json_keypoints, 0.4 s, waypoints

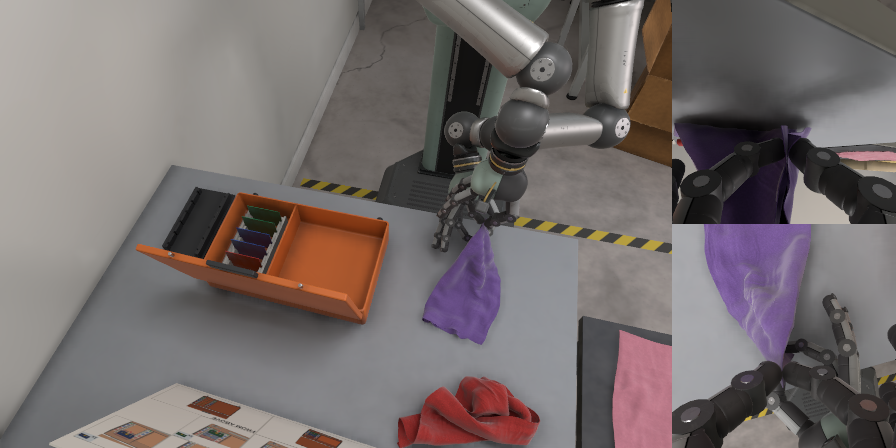R 592 93 148, 10 -5 -99, -21 -98 3, 0, tips 0 -11 144, 23 77 145, 0 7 145, -23 77 145. L 567 95 38, 72 32 -62, -42 91 -1, 0, tips 0 12 143, 23 -86 141, 0 -5 144, -23 -79 144. Base. Camera 1130 26 896, -51 -23 -83, -29 95 -9
{"right": {"points": [579.5, 98.5, 267.1, 594.2, 102.5, 147.7, 590.0, 83.0, 148.2], "thumb": [0.0, -10.7, 144.5], "index": [23.0, 77.5, 145.3], "middle": [0.0, 6.5, 144.6], "ring": [-23.0, 76.9, 145.2]}, "left": {"points": [481.3, 56.1, 111.8, 563.2, 104.0, 37.7, 571.6, 85.9, 37.9], "thumb": [0.0, 12.0, 143.4], "index": [23.0, -86.4, 141.1], "middle": [0.0, -5.4, 144.4], "ring": [-23.0, -79.4, 144.1]}, "base": [0.0, 0.0, 0.000]}

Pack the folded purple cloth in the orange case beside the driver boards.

{"right": {"points": [584.3, 92.0, 274.2, 598.3, 99.3, 154.8, 592.7, 80.1, 154.6], "thumb": [0.0, -2.4, 141.0], "index": [23.0, 77.4, 145.4], "middle": [0.0, -2.7, 140.2], "ring": [-23.0, 77.0, 145.2]}, "left": {"points": [473.9, 72.1, 123.7, 560.6, 107.1, 47.8, 566.3, 88.0, 48.1], "thumb": [0.0, -5.0, 135.0], "index": [23.0, -80.6, 144.5], "middle": [0.0, 19.3, 129.9], "ring": [-23.0, -77.7, 144.5]}, "base": [-0.2, 0.0, 0.000]}
